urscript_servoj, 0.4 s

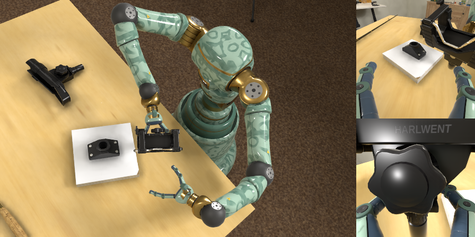R joints 133 25 -128 122 -23 -26 -135, 430 93 124, 44 85 -28, 89 -46 0, 39, tips 0 -25 96, 0 25 96. L joints 76 54 -37 72 -46 80 -153, 511 217 179, 20 -95 -24, -98 -21 -1, 83, tips 0 50 96, 0 -49 97. Torso joints 170. Camera 790 414 1113, -41 -30 -86, -76 64 14
servoj([2.3174, 0.4367, -2.2332, 2.1367, -0.3936, -0.4528, -2.3548]) # right
rq_move(136) # right
set_thumb([0.000, -0.025, 0.096]) # right
set_index([0.000, 0.025, 0.096]) # right
servoj([1.3206, 0.9431, -0.6371, 1.2608, -0.8043, 1.3992, -2.6755]) # left
rq_move(0) # left
set_thumb([0.000, 0.050, 0.096]) # left
set_index([0.000, -0.049, 0.097]) # left
set_torso([0.170])

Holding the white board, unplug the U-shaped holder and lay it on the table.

servoj([2.3616, 0.2610, -2.2678, 1.9796, -0.4022, -0.1028, -2.2941]) # right
rq_move(181) # right
set_thumb([0.000, 0.011, 0.076]) # right
set_index([0.000, -0.023, 0.056]) # right
servoj([1.3190, 0.9433, -0.6378, 1.2629, -0.8052, 1.3973, -2.6751]) # left
set_thumb([0.000, 0.049, 0.096]) # left
